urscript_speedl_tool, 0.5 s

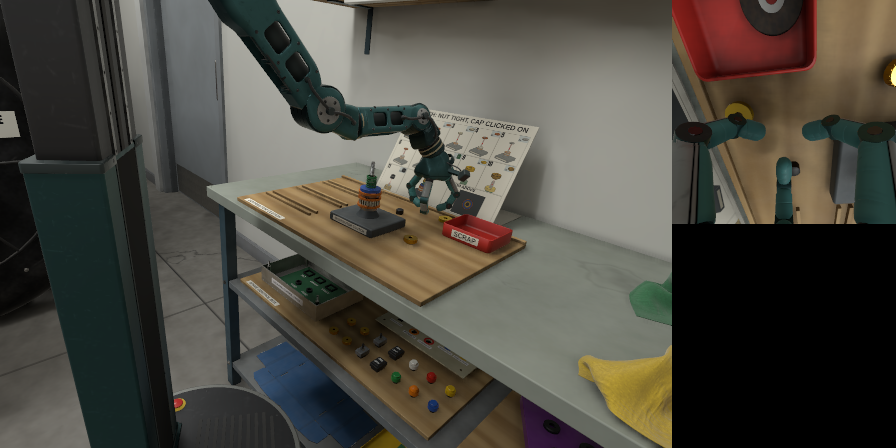R 263 352 971, 0 100 0, -100 0 -10, 46, tips 0 -31 136, 27 15 136, -27 16 137. Base. Camera 398, 2 38 92, 100 -6 0

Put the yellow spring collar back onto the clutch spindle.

speedl(in_tool([0.000, 0.000, -0.001, 0.00, 0.00, 0.00]), a=5)
rq_move(176)
set_thumb([0.000, 0.000, 0.000])
set_index([0.000, 0.000, 0.000])
set_middle([0.000, 0.000, 0.000])
set_base([0.000, 0.000, 0.000])
